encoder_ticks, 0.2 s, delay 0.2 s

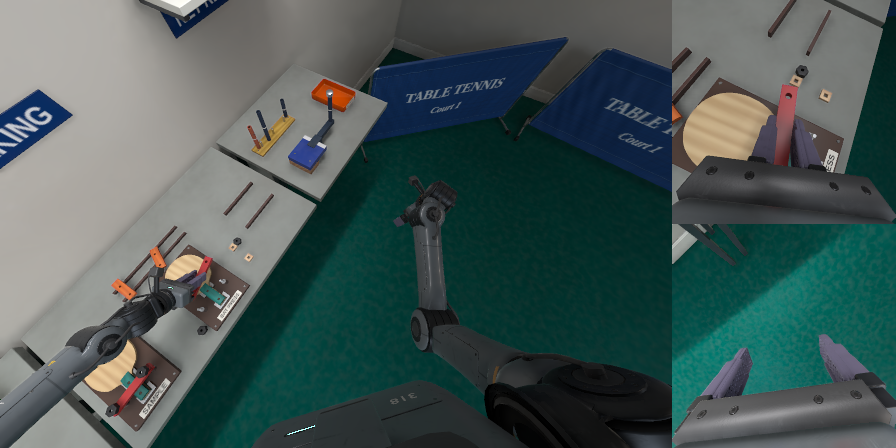R joints 8 -3 16 95 33 -94 109, 472 -355 95, 17 9 -98, 37 -93 -2, 94. L joints 19 80 -65 103 -9 -5 -113, 431 407 104, 55 -29 -78, -47 -88 0, 23. Torso joints 576. Base. Camera 214 -14 864, 35 -9 -93, -24 -97 0
2137,2009,2234,3124,2426,977,3293,94,2264,2955,1306,3217,1947,1988,760,23,576,0,0,2048

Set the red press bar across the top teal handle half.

2137,2010,2234,3124,2426,978,3293,94,2239,2999,1282,3241,1950,2092,634,0,576,0,0,2048
